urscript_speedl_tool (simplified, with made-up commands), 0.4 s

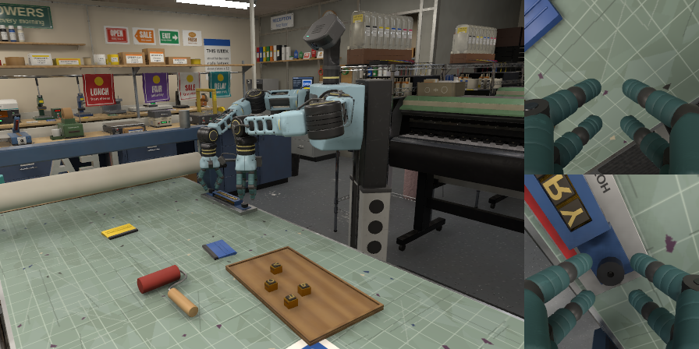R -232 461 1552, 0 100 0, -98 0 -20, 30, tips 19 -23 131, 19 23 131, -19 23 131, -19 -23 131. L -57 375 1161, 0 100 0, 10 0 100, 17, tips 18 16 131, 19 -17 131, -19 -16 131, -19 16 131. Base. Camera 514, -1 26 97, 100 3 0

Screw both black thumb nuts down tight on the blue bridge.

right: speedl(in_tool([0.079, -0.038, -0.022, -0.01, 0.00, -1.44]), a=5)
right: rq_move(186)
right: set_thumb([0.000, 0.000, 0.000])
right: set_index([0.000, 0.000, 0.000])
right: set_middle([0.000, 0.000, 0.000])
right: set_ring([0.000, 0.000, 0.000])
left: speedl(in_tool([0.000, 0.000, 0.000, 0.00, 0.00, 0.00]), a=5)
left: rq_move(216)
left: set_thumb([0.000, 0.000, 0.000])
left: set_index([0.000, 0.000, 0.000])
left: set_middle([0.000, 0.000, 0.000])
left: set_ring([0.000, 0.000, 0.000])
set_base([0.000, 0.000, 0.000])
